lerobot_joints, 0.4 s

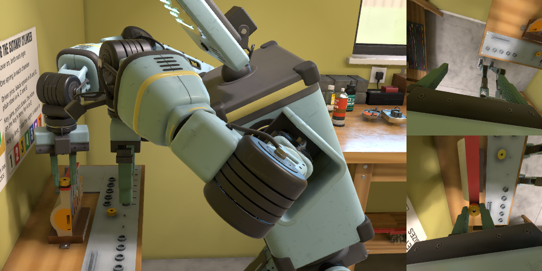R joints 144 -6 -112 70 -55 78 145, 505 82 162, 1 1 -100, -98 -19 -1, 24. L joints 156 67 -95 124 120 -106 61, 351 307 267, 1 0 -100, 0 -100 0, 110. Torso joints 409. Base. Camera 310 1020 608, -12 -93 -34, -99 11 4
{"right_j1.pos": 143.5, "right_j2.pos": -6.0, "right_j3.pos": -112.4, "right_j4.pos": 69.5, "right_j5.pos": -55.2, "right_j6.pos": 77.7, "right_j7.pos": 145.3, "right_grip.pos": 22, "left_j1.pos": 155.7, "left_j2.pos": 67.1, "left_j3.pos": -95.2, "left_j4.pos": 124.0, "left_j5.pos": 120.3, "left_j6.pos": -106.4, "left_j7.pos": 60.7, "left_grip.pos": 100, "t1.pos": 409.2, "forward.pos": 0.0, "left.pos": 0.0, "turn_left.pos": 0.0}

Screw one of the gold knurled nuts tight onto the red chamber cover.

{"right_j1.pos": 143.5, "right_j2.pos": -6.0, "right_j3.pos": -112.4, "right_j4.pos": 69.5, "right_j5.pos": -55.3, "right_j6.pos": 77.7, "right_j7.pos": 145.3, "right_grip.pos": 36, "left_j1.pos": 155.7, "left_j2.pos": 67.1, "left_j3.pos": -95.2, "left_j4.pos": 124.0, "left_j5.pos": 120.3, "left_j6.pos": -106.5, "left_j7.pos": 60.8, "left_grip.pos": 100, "t1.pos": 409.2, "forward.pos": 0.0, "left.pos": -0.1, "turn_left.pos": 0.0}
